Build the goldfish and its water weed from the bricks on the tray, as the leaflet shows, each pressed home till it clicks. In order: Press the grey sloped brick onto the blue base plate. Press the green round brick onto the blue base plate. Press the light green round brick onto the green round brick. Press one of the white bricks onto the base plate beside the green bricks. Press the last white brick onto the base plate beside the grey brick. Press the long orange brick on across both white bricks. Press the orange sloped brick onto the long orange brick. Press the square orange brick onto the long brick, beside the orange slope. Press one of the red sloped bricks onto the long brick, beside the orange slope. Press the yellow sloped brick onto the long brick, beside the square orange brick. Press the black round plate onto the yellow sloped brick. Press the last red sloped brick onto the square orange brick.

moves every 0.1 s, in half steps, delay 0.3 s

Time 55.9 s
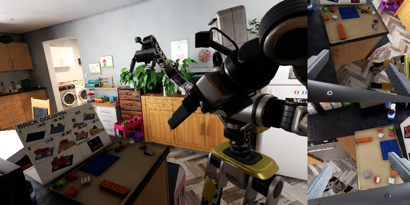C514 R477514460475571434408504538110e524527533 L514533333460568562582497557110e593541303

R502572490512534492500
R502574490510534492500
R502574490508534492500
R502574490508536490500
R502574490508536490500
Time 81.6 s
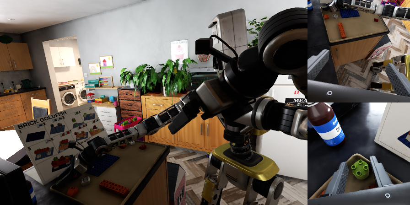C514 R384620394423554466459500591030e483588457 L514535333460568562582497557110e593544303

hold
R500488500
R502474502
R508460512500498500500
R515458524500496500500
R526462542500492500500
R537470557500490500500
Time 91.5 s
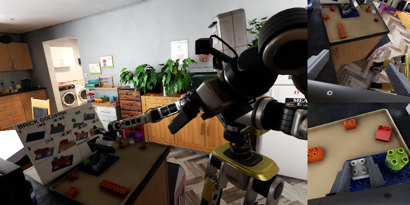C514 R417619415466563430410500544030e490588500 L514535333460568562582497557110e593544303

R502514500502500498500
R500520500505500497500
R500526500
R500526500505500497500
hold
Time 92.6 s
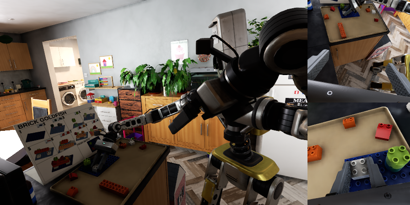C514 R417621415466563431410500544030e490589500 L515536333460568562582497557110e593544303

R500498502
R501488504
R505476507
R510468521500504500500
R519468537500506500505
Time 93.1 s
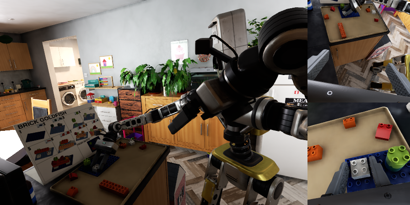C514 R417620415466564431410500544040e490589500 L514535333460568562582497557110e592544303

R529476555500508500500
R536486567498508500500
R541494576498510500500
R544498581500510500500
R546500582500510500500
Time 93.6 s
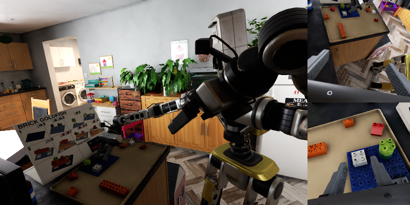C514 R422613425462563432413500549045e494584510 L514535333460567562582497557110e592544303

R544500579500510500500
R545500577500510500500
R544500579500510500500
R541500585500512500500
R540498587500512500500
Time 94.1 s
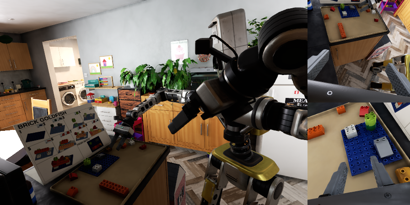C514 R434612446456563436418500557045e506560529 L514535333460567562582497557110e592544303

R540502580500510500500
R540506572500510498500
R533512556500508498500
R524514542500506500500
R513512523
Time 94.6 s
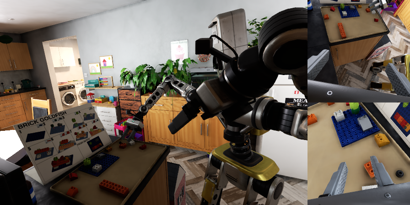C514 R445612468449562441424500565045e521540535 L514535333460567562582497557110e592544303

R506508510
R501506504
R500502502
hold
hold
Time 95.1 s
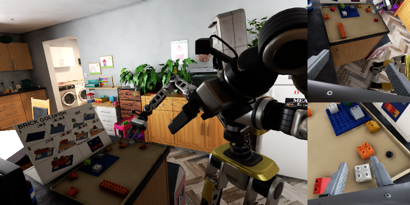C514 R449615476447562443427500568045e530541539 L514535333460568562582497557110e592544303

R500510500500502498500
R500518500
R498526500500502500500
R498528500
R500524502
R500516502
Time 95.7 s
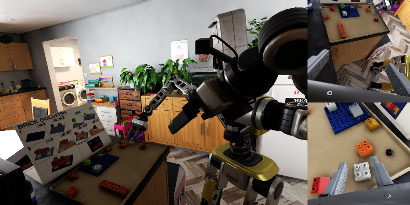C514 R449617476447563443427500568045e529542539 L514535333460568562582497557110e593544303

R500508500
hold
hold
R500500500500500500460
R500500500500500500460
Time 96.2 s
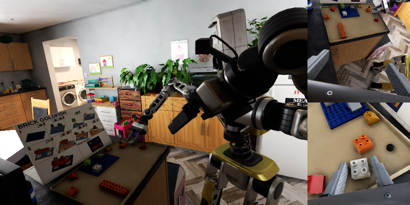C514 R449622476446563444427500569045e528546539 L514535333460568562582497557110e593544303

R500500500500500500469
hold
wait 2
R500488500
R498474498
R495466487500498500500
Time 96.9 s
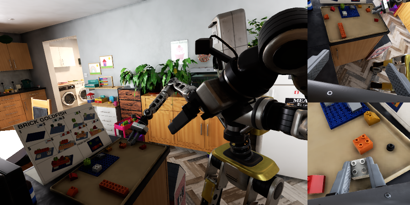C514 R449622476446563444427500569030e528546539 L514535333460568562582497557110e593544303

R488464473500494500500
R475470456500490500500
R466480439500486500500
R459492426500484500500
R455496416500482500500e435544478
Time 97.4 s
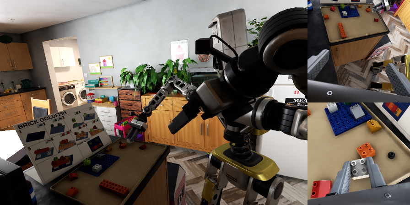C514 R448615473447563443426500567030e527541538 L514535333460568562582497557110e593544303

R452498412500480500500
R451498414500482502500
R455500423500484502500
R462500432500486502500
R472502449500490500500
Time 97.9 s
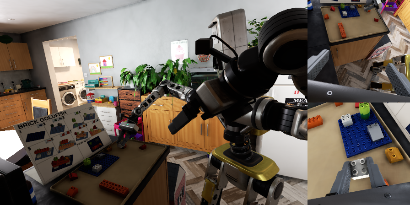C514 R437613453458563435416500555030e511550532 L514535333460568562582497557110e593544303

R481510465500492500500
R489514483
R497518495
R500518500
R500514500
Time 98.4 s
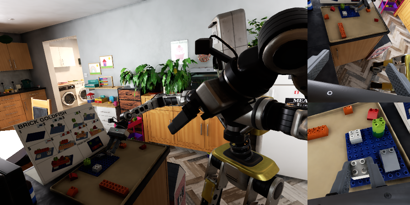C514 R428614437465563431411500545030e500571523 L514535333460568562582497557110e592544303

hold
hold
hold
R500504500
R500506500
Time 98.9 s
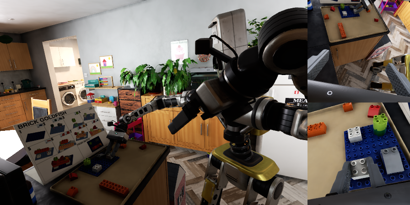C514 R428618436466563430410500544030e500573522 L514535333460568562582497557110e592544303

R500508500
R500506500
R500506500
R500506500
R500510500
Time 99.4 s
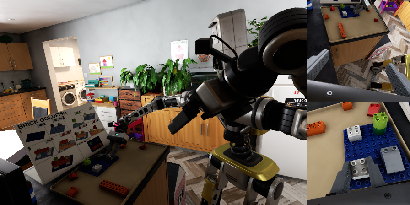C514 R428619436466563430410500544030e500573522 L514535333460568562582497557110e592544303

R500514500502500498500
R500520500
R500526500505500497500
hold
hold
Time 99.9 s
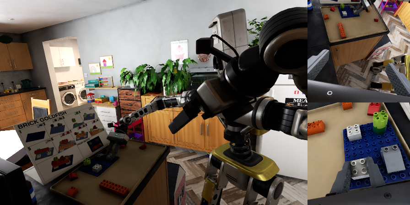C514 R428620436465563430410500544030e500574522 L515535333460567562582497557110e592544303

R502510500500500498500
R502500500500500500510
R502498500
R500496500500500500500
hold
R500498500
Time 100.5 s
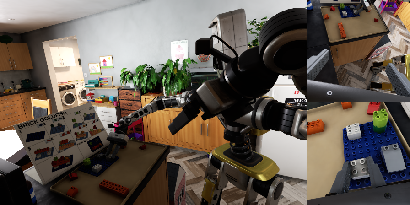C514 R428621436466563430410500544040e500574522 L514536333460568562582497557110e593544303

R500488498
R501476496500504500500
R503468488500510500500
R506470483500518498500
R510480473500526498500
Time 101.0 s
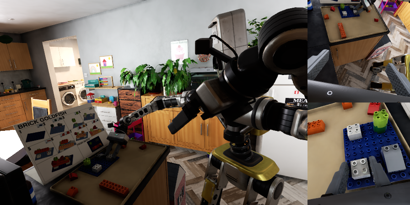C514 R428619436466563430410500544040e500573522 L514535333460568562582497557110e592544303

R512488464502532498505
R514494456500536498500
R513498458500538500500
R511498457500540500500
R511498457500540498500
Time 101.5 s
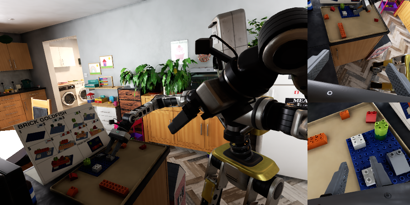C514 R430613430454564439420500560045e499572521 L514535333460568562582497557110e592544303

R511498457500540498500e471550434
R511500457502540500500e473548427
R513500458502540500500e473546416
R513500458500540498500
R513502458500540498500
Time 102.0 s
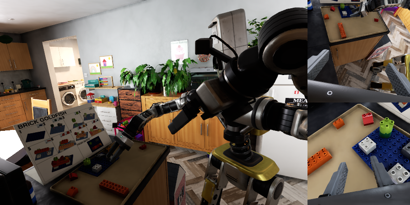C514 R433613419436565459446500584045e493584509 L514535333460568562582497557110e592544303

R513502458500540498500e478514405
R515502458500540498500e470486412
R513500458500538498500e470472412
R513500458500538498500e479474409
R513500458500538498500e488476407
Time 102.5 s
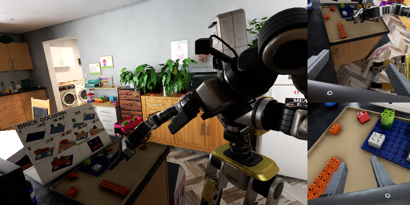C514 R437613407427566485480500598045e487593485 L514535333460568562582497557110e592544303

R514500456500538498500e492470406
R514500456498538498500e498466407
R513500460498538498500e505468413
R514504464500534498500e511474421
R511508470500526498500e514482437
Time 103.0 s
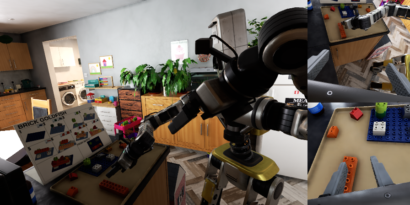C514 R441613396427567512516500599045e482586460 L514535333460568562582497557110e593544303

R507510477498518498500e512488455
R505510489498510500500e506490475
R503508495500504500500e502492490
R500504500500502500500
R500502500
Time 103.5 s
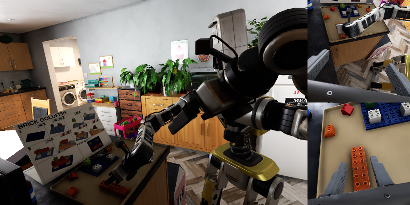C514 R444614387434568532543500590045e485580441 L514536333460568562582497557110e592544303

hold
hold
R498508500
R498518500e500500502
R498526500e498494502
R498526500e497488497
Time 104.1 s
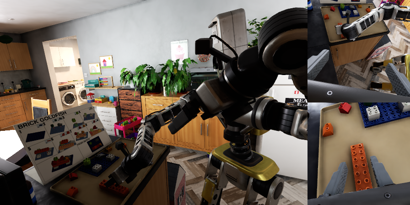C514 R444615386435568533545500589045e485579440 L514535333460568562582497557110e593544303

R500522500e498492500
R502516500e498494498
R500510500e500498500
hold
hold
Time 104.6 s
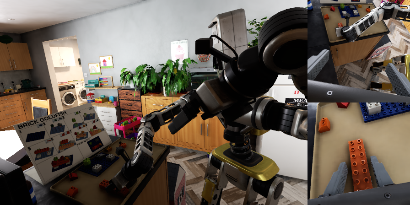C514 R444621386435568533545500589045e485578439 L514535333460568562582497557110e592544303

R500500500500500500460
R500500500500500500460
R500500500500500500469
hold
hold
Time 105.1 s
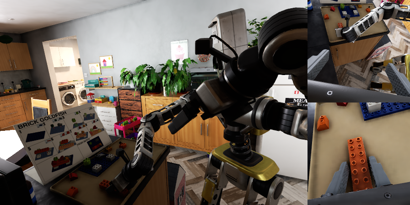C514 R444622386435568533545500589030e485577439 L514535333460568562582497557110e593544303

hold
R500486502500496500500e492484508
R496472507500492500500e484470519
R493462515500484500500e475458538
R489458520500476500500e472452553
R486462528500470500500e471444565
R483470531500466498500e476450573
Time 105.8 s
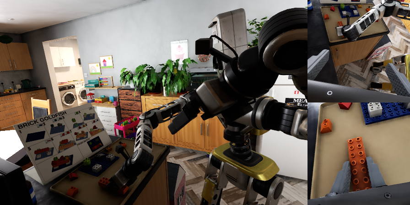C514 R443618387433568530541500591030e483574441 L514536333460567562582497557110e593544303

R483484533500464498500
R483494533500462500500
R482500535500462500500
R483498533500462500500
R483500533500462500500
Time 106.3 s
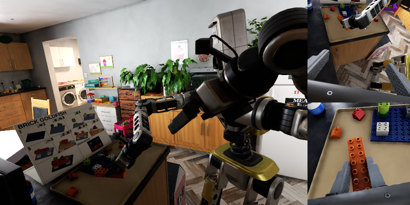C514 R439611395428568509512500599030e476562459 L514535333460567562582497557110e592544303

R481500533500462500500
R480500535500462500500
R483500533500460500500
R483500533500460500500
R483500533500462500500
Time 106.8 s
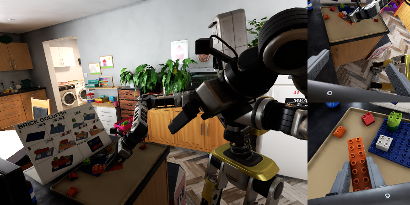C514 R434610404429568483476500597030e477561482 L514535333460567562582497557110e592544303

R483500533500462500500
R483500533500462500500
R480500535500462500500
R482500535500462500500
R483500533500460500500
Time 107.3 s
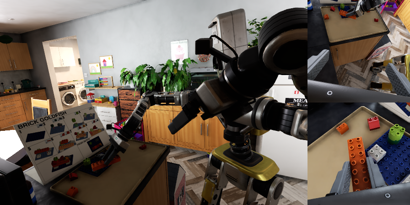C514 R430611413440569459443500582030e483560502 L514535333460567562582497557110e592544303

R483500533500462500500
R483500531500464500500
R486500526500468502500
R490500518500476502500
R493502513500484500500
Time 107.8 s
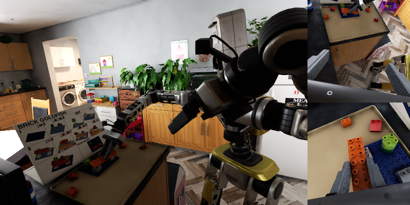C514 R424611422458569441419500558030e489558511 L514535333460568562582497557110e592544303

R497508505500490500500
R500510500
R502510498
R502508500
hold
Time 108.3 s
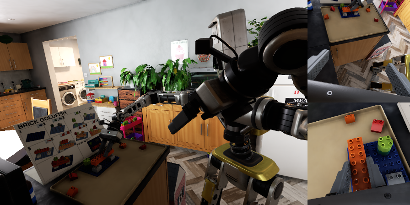C514 R422612426468568434410500544030e489559512 L514535333460568562582497557110e592544303

R500502500
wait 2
R498504500
R498508500
R500508500
R500506500
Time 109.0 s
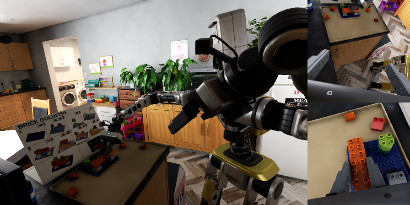C514 R422613426468568434410500544030e489560512 L514535333460568562582497557110e592544303

R500506500
R500508500
R500514500500500498500
R500522500502500498500
R500530500503500497500
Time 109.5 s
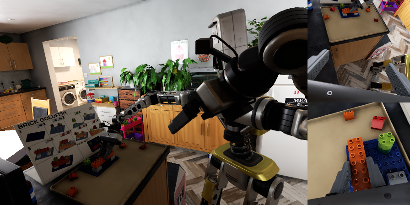C514 R422615426468568434410500544030e489560512 L515535333460568562582497557110e592544303

R500538500505500497500
hold
R500536500
R502532500505500495500
hold
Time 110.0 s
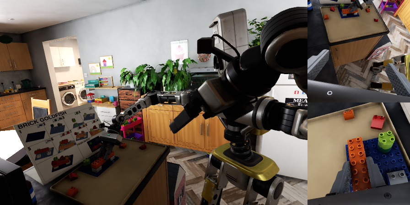C514 R422615426468568435410500544030e489561511 L515535333460567562582497557110e593544303

hold
R502516500503500497500
R502504500500500498510
R502500500
R500498500498500500500
hold
R500498500
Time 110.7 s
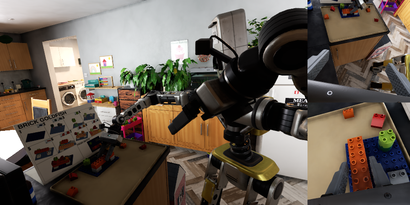C514 R422616426468569435410500544040e489561512 L514536333460568562582497557110e593544303

R498488498
R495476493
R490466479500500502500
R484466462498500502505e483486476
R476474442496500501500
